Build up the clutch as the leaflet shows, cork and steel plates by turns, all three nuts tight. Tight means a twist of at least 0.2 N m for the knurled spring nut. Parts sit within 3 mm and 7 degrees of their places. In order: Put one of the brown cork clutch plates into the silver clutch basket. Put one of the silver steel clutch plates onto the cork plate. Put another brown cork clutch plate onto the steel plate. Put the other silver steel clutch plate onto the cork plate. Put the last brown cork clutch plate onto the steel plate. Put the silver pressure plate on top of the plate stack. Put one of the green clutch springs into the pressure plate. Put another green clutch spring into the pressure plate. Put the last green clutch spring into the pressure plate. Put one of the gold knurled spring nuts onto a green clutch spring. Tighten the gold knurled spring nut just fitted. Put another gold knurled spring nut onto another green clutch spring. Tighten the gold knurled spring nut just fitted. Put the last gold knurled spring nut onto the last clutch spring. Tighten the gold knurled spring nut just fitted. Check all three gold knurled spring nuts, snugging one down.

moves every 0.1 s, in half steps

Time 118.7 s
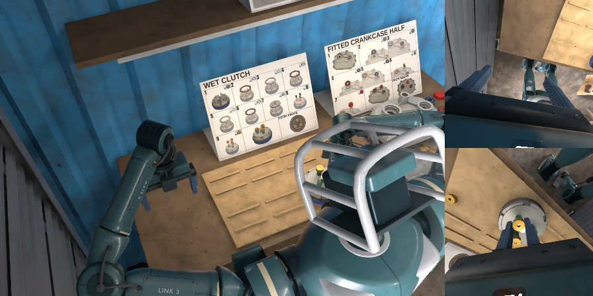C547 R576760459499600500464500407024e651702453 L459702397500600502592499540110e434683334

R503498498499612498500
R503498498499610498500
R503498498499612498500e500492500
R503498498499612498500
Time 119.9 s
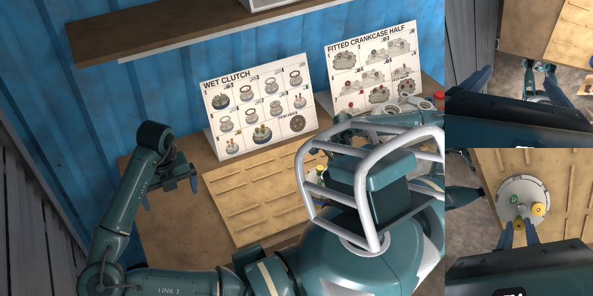C547 R576760459500600500467500595024e651702453 L459702397500600502592499540110e434682334

R502498499500526500500
hold
hold
R502498499500454500515
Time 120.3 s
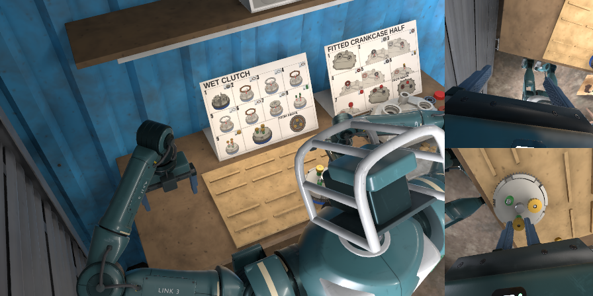C547 R576760459500600500478500598024e651702453 L459702397500600502592499540110e434682334

R502498499500408500507e502494499
R502498499500390500500
R500500500500388500500
R500500500500388500500
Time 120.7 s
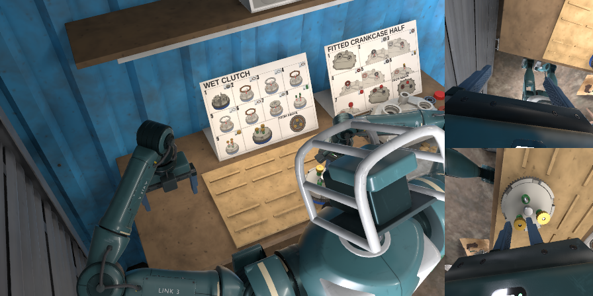C547 R576760459500600500417500556031e651702453 L459702397500600502592499540110e434682334

R500500500500390500500
R500500500500388500500e500496500
R500500500500388500500
R498500501500386500500
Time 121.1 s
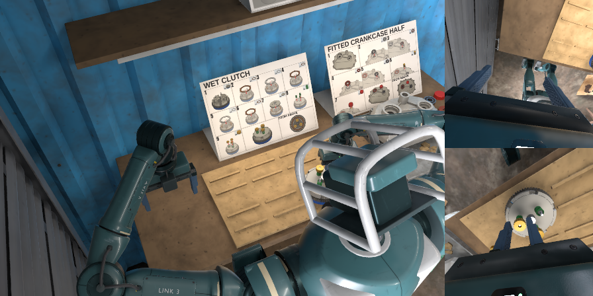C547 R576760459500600499401500487031e651702453 L459702397500600502592499540110e434682334

R498500501500390500500
R500500500500388500500
R500500500501388502500e502498499
R500500500501390502500
